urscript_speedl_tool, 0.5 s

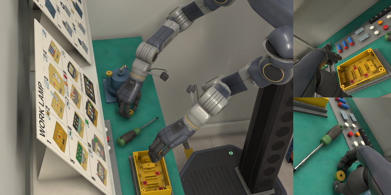R -20 1348 1284, 0 100 0, -60 0 -80, 30, tips 15 24 124, 24 69 125, 6 69 125, -10 40 66, -21 39 59. L 109 1207 985, 0 100 0, 96 0 27, 96, tips 15 12 123, 21 -106 124, 4 -106 125, -13 -107 122, -28 -104 102. Base. Camera 2146, 2 70 71, 100 -3 0

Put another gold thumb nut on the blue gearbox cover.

speedl(in_tool([0.000, 0.000, 0.000, 0.00, 0.00, 0.00]), a=5) # right
rq_move(207) # right
set_thumb([0.001, 0.012, 0.000]) # right
set_index([0.000, -0.010, 0.000]) # right
set_middle([0.000, -0.013, 0.000]) # right
set_ring([0.000, 0.000, 0.000]) # right
set_little([0.000, 0.000, 0.000]) # right
speedl(in_tool([0.000, 0.000, 0.000, 0.00, 0.00, 0.00]), a=5) # left
rq_move(0) # left
set_thumb([0.000, 0.000, 0.000]) # left
set_index([0.000, 0.000, 0.000]) # left
set_middle([0.000, 0.000, 0.000]) # left
set_ring([0.000, 0.000, 0.000]) # left
set_little([0.000, 0.000, 0.000]) # left
set_base([0.000, 0.000, 0.000])
